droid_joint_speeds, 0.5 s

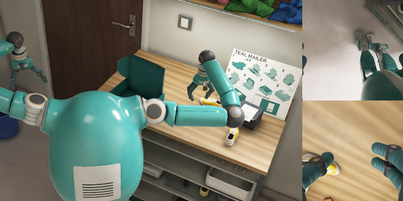R joints -35 82 67 122 100 -107 -71, 234 -501 1053, 6 -1 -100, 2 100 0, 52, tips 0 -35 146, 12 34 147, -12 34 146. L joints 98 103 -61 129 -59 92 -35, 315 294 1112, 3 -10 -99, 5 -99 11, 126, tips 0 75 145, 12 -74 147, -12 -74 147. Torso joints 472. Base. Camera -1199 -7 2261, 75 -14 -64, -13 -99 6

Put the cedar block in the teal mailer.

[0.00, -0.01, 0.01, 0.01, 0.00, -0.01, 0.00, 0.59, 0.000, 0.000, 0.000, 0.000, 0.000, 0.000, 0.000, 0.000, 0.000, 0.00, 0.01, 0.00, 0.01, 0.00, 0.00, 0.00, 0.00, 0.000, 0.000, 0.000, 0.000, 0.000, 0.000, 0.000, 0.000, 0.000, 0.000, 0.082, -0.063, 0.365]
